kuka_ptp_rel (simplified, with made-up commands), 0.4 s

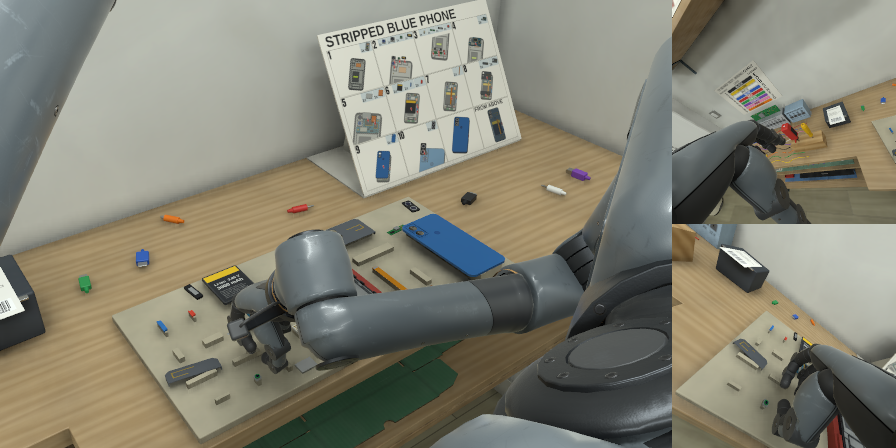R joints 7 22 -44 111 -16 -94 78, 485 -130 43, -1 0 -100, 85 -53 0, 5, tips 17 31 107, 25 62 109, 6 44 74, -13 40 67. L joints 59 75 -25 130 75 -98 61, 517 195 446, 0 0 -100, -100 0 0, 96, tips 17 13 122, 29 -106 123, 6 -107 125, -18 -107 121. Torso joints 738. Base. Camera 125 413 662, 36 -76 -55, -90 -43 1

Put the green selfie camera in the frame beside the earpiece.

R: PTP_REL {A1 0.57, A2 -2.91, A3 -1.32, A4 -3.53, A5 -2.21, A6 -1.50, A7 3.80}
R: GRIP(5.8)
L: PTP_REL {A1 -0.21, A2 0.15, A3 0.15, A4 -0.03, A5 0.06, A6 0.15, A7 -0.14}
